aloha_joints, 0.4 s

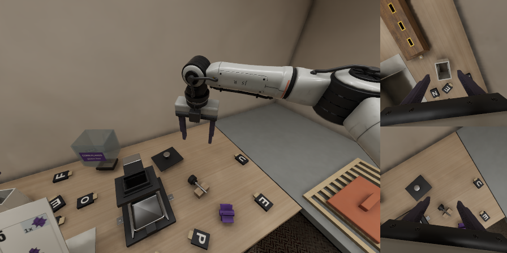R joints 99 23 -95 79 -91 89 -100, 564 -121 198, 16 -7 -99, -41 -91 0, 87. L joints 109 58 -122 54 -73 83 -99, 513 556 157, 0 0 -100, 100 -3 0, 88. Torso joints 376. Base. Camera 156 -16 560, 79 -15 -59, -19 -98 0
[1.894, 1.020, -2.125, 0.946, -1.268, 1.452, -1.735, 0.69, 1.735, 0.395, -1.654, 1.383, -1.589, 1.550, -1.738, 0.68, 0.376, 0.000, 0.000, 0.000]

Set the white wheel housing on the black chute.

[1.857, 1.022, -2.122, 0.944, -1.266, 1.416, -1.734, 0.69, 1.735, 0.394, -1.654, 1.382, -1.589, 1.550, -1.739, 0.68, 0.376, 0.000, 0.000, 0.000]
